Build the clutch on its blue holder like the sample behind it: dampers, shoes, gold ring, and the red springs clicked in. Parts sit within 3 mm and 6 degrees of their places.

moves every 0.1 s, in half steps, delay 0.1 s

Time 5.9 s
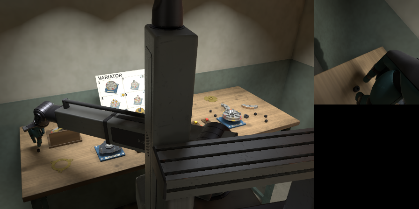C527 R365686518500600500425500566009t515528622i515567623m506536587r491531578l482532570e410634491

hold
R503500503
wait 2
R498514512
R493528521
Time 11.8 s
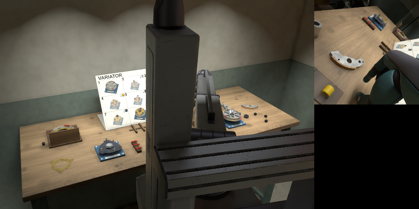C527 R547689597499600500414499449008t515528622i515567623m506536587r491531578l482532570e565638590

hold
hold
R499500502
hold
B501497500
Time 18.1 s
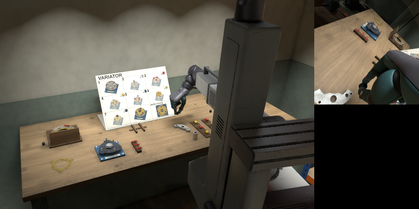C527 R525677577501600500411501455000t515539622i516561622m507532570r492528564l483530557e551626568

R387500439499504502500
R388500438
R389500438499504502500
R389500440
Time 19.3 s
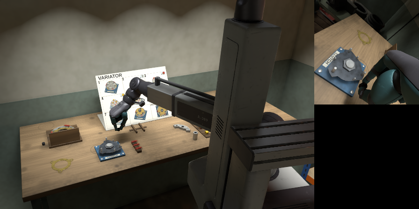C527 R453680537501600500408501461000t515539621i516561622m507532570r492528564l483530557e493629534

R485518493
R498506499
hold
hold
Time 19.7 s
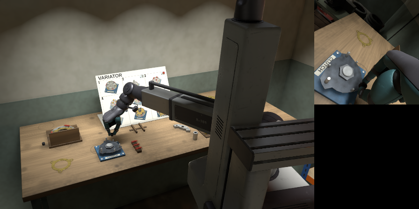C527 R450683536500600500408500461000t516539622i516561622m507532570r492528564l483531556e492631533

R504510501
R507520498
R507516498
R505512497
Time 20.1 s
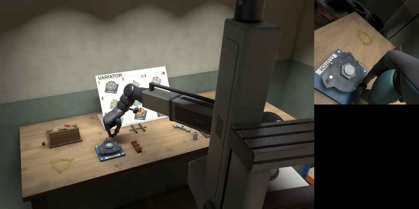C527 R450686535500600500408500461000t516539622i516561622m507532570r492528564l483531556e493634532

R503510499
R502510501
R501510503
R501508503
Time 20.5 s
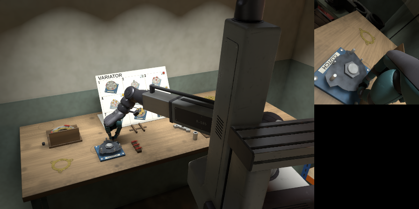C527 R451688535500600500408500461000t516539622i516561622m507532570r492528564l483531556e493636532

R501504503
hold
hold
R501504503
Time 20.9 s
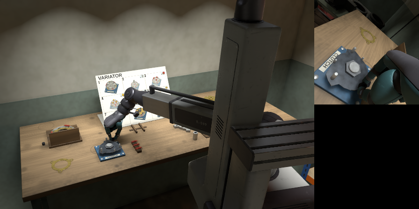C527 R451689535500600500408500461000t516539622i516561622m507532570r492528564l483531556e493637532

R501510503
R502510501t500514494i502486496l500500501
R502508501t500511496i501489497
Rt500504499i501496499r500500499l500500501
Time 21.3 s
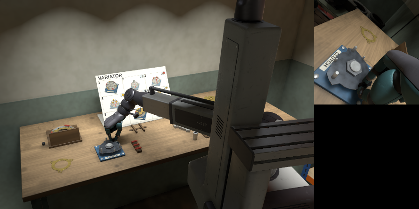C527 R451691535500600500408500461000t516539622i516561622m507532570r492528564l483531556e493638532

R501502503t501500500i501500500r501500500l501500500
Rt500499500i500501500r500500501
R501500503r499500500
Rt500499499i499500500r499500500
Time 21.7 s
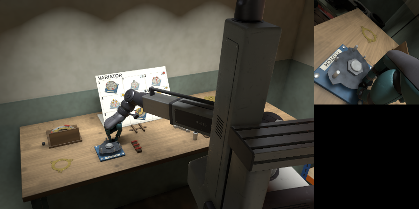C527 R451691535500600500408500461000t516537622i516563622m507532570r493528564l483531556e493638532

R501496503t500497499i500503500
R501484503t499492500i499506501m500500505r500500503l499500504
R505470504500502500500t499492500m500502511r500501506l499500505
R522466515i499503500m500503508l499500510
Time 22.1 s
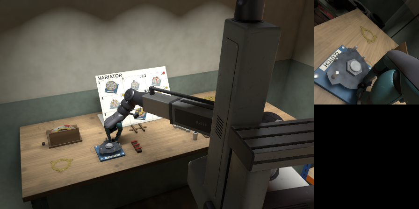C527 R451689535500600500408500461003t516532622i515568623m507532573r492528566l483531558e493635532

R543470530500504500500i500499500m500501505r499502508l500500505
R571482549500508500500i500498500m500501503r499502507l500501508
R593490565500510500500i500498500m500501503r499502506
R603496572500510500500m499503504l500501505
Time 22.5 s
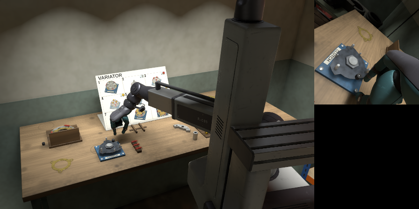C527 R463684543500600500406500466008t515528622i515568623m507534581r491531576l482531567e507632539

R605500575500510500500m499502505
R608500576500512500500l500501502
R608500576501512498500m500500502
R608500576501510498500m500500501
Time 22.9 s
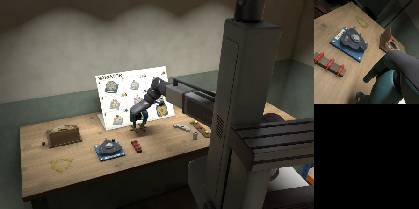C527 R486683559499600500403499474008t515528622i515567623m506536586r491532578l482532570e527632550

R608502576501510498500
R610502576501512498500
R610500576501512498500
R608500578501510498500
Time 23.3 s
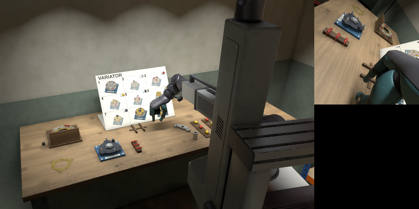C527 R510683575499600500402499482008t515528622i515567623m506536586r491532578l482532570e548632562

R610500578501510498500
R608500576500512500500
R608502576500512500500
R608502576501510498500
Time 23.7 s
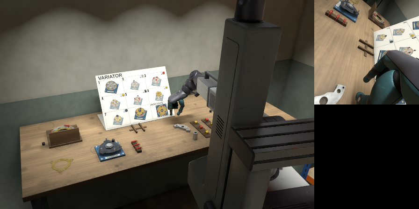C527 R534683592499600500400499491008t515528622i515567623m506536586r491532578l482532570e568632575

R608500576501510498500
R606500575501512498500
R606502575501512498500
R608502576501510498500
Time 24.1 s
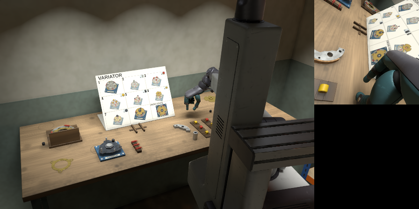C527 R558684608499600500400499499008t515528622i515567623m506536586r491532578l482532570e589633589

R606502575501510498500
R599506571501510498500
R589514563500510500500
R562522542500508500500
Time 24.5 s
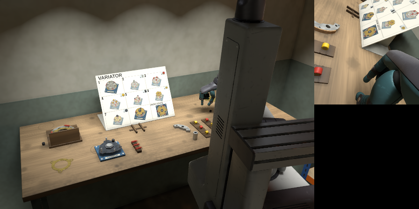C527 R581685624499600500400499507008t515528622i515567623m506536586r491532578l482532570e608634603

R536526526
R515516511
R503506503
hold
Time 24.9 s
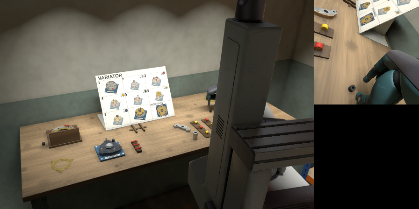C527 R588689629499600500400499510008t515528622i515567623m506536586r491532578l482532570e612637606

hold
hold
hold
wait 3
R494518494501500498500
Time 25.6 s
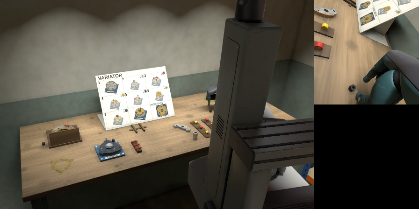C527 R588689629499600500400499510008t515528622i515567623m506536586r491532578l482532570e612637606

R489534488
R492536491
R499530497
R500528500
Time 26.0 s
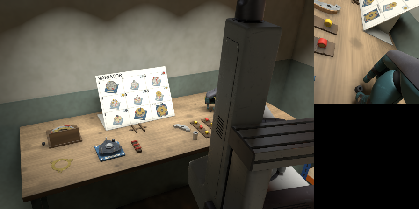C527 R586696627500600500400500510008t515528622i515567623m506536586r491532578l482532570e610643604

R500522500
R499512502
hold
Rt499500501
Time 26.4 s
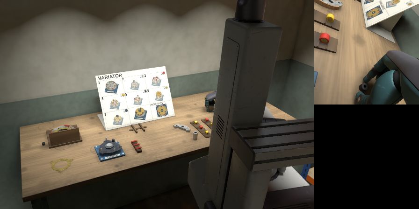C527 R586699627500600500400500510008t516528622i515567623m506536586r491532578l482532570e610646604

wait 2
R500502500
R500500500t499502500i500498500
R499500502t500505500i501494499
Rt500506500
Rt500505500i500497500
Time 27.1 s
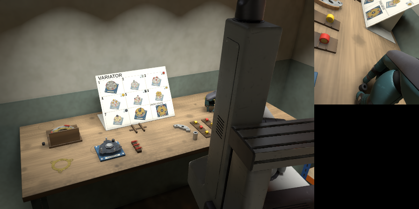C527 R586698627500600500400500510002t515531622i516562622m506536586r491532578l482532570e610645604

Rt500505500i500502501
Rt500505500
Rt500505500i500498500
Rt500506499i500495499
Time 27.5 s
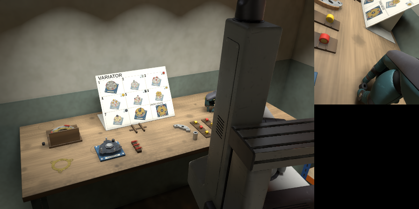C527 R586698627500600500400500510000t515536623i516563622m506536586r491532578l482532570e610645604

Rt500502499i500499500
Rt501507497i501495499m500500499r500499498l501500500
Rt501512495i501489498m501498496r500499496l501499497
Rt501515494i502484496l502499496
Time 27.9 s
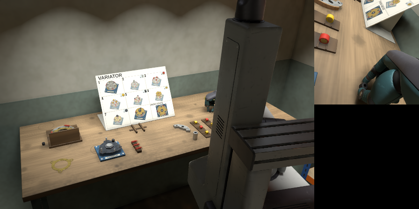C527 R586698627500600500400500510000t515538622i516562622m506536585r491531577l482532569e610645604

R500498500m500498496r500499496l502499496
R495484496t501515494m500498496r500499496l502500496
R485470489t502516494m500498496r500499496l501499496
R463466470500498500500m500499496r500499496l501499496
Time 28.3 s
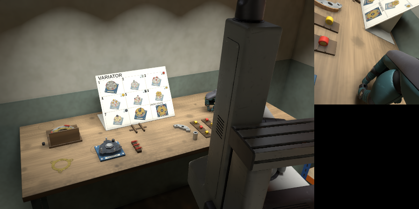C527 R585695626500600500400500510000t515537622i516560622m506534581r491530573l483531564e609642602

R439468447m500499496r500499496l501499496
R419474431500496500500m500499496r500499496
R406480420500494500500m500499496r500499496l500500498
R402482417m500499496r500499496
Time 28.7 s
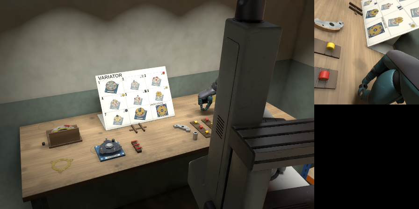C527 R568689611501600501400501507000t515537622i516560622m506533576r492529569l484530559e594637588

R402482417497496501500m501499496r500500496l500501499
R402484419497494501500
R402484419499494502500m500500497r500500497l501501499
R400484416499496502500
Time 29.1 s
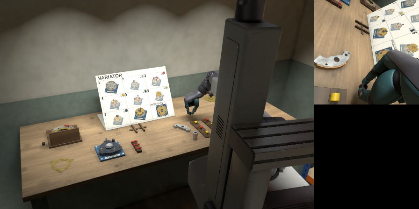C527 R545685593501600501400501503000t515537622i516560622m507532572r492529566l483531557e575633571

R402484417499496502500m500501498r500500497
R402484417499496502500
R402484419497496501500
R402484419497494501500
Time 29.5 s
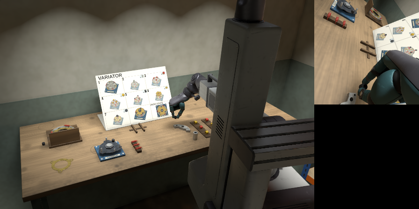C527 R523682574501600500400501500000t515537622i516560622m507533570r492528565l483531556e557630554

R402484419499494502500
R400484416499496502500
R402488419499496502500
R402492419499496502500
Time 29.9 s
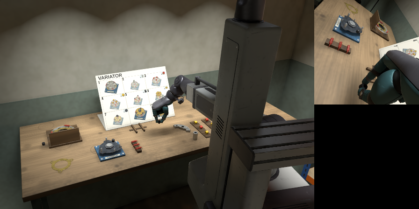C527 R501679555501600501400501496000t515537622i516560622m507533570r492528565l483531556e539627538

R402494417499496502500
R402496419499494502500
R400500418
R402500419497496501500
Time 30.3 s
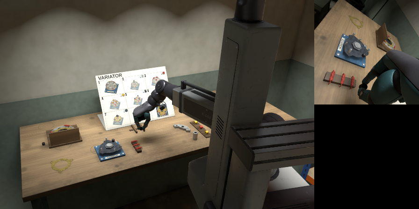C527 R479678536501600501400501493000t515537622i516560622m507533570r492528565l483531556e522627522

R404502420497494501500
R408508425
R418518434499496504500
R443528455
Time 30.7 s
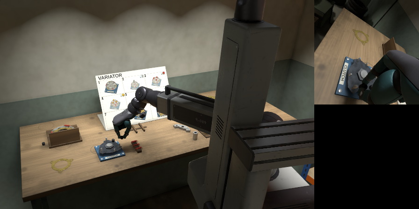C527 R459680519501600500401501489000t515537622i516560622m507533570r492528565l483531556e505628510

R468530475499498502500
R488518492
R497508501
hold
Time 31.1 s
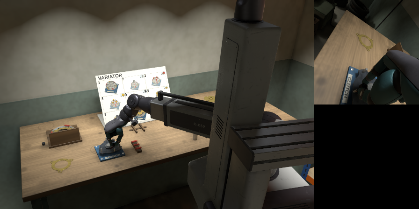C527 R454684515500600500401501488000t515537622i516560622m507533570r492528565l483531556e501632507

hold
R501498503
hold
hold
R503498505
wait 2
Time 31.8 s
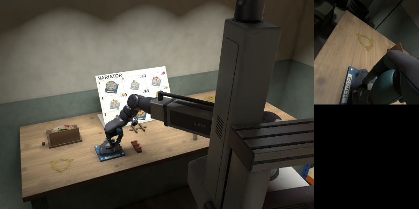C527 R454684516500600500401500488000t515537622i516560622m507533570r492528565l483531556e501632508

hold
R502510501t503517493i502488497m500500499
R504520499
R504518499
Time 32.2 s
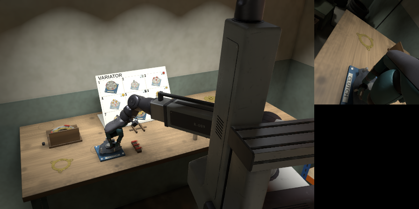C527 R455686515500600500401500489000t515537622i516560622m507533570r492528565l483531556e501634508

R502512501
R501510503
R501510503
R501506503
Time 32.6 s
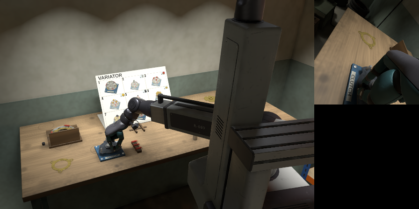C527 R455689515500600500401500488000t515537622i516560622m507533570r492528565l483531556e502636507

hold
hold
R501504503
R501508503
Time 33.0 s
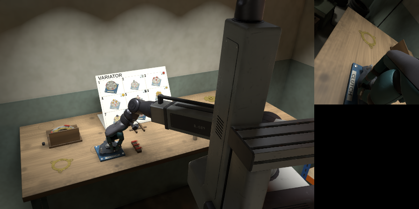C527 R455690515500600500401500488000t515537622i516560622m507533570r492528565l483531556e502636507

R501510503
R501508503t502513495i501491498
Rt501504498i501497499r500500499
Rt500499500i500501500r500500501l500500499
